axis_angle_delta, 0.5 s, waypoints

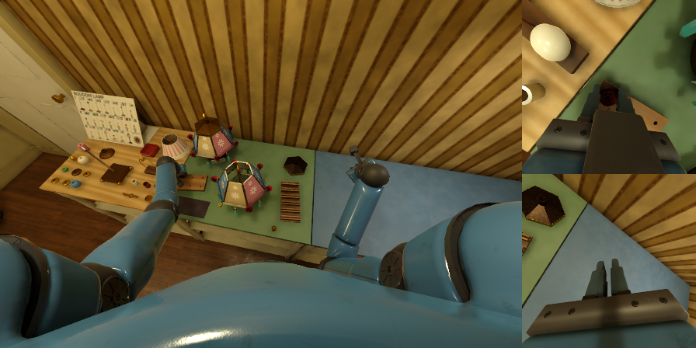R 489 -432 275, 60 -32 -74, 29 -77 57, 13. L 660 415 37, 33 9 -94, 26 -96 0, 32. Base. Camera 100 -4 884, 54 -3 -84, -6 -100 0

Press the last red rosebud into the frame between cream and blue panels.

right position: 0.0 0.0 0.0
left position: -0.5 -0.5 2.5; rotation: -0.51 0.57 -0.65 0.8; gripper: 2.2
base: 0.0 0.0 0.0
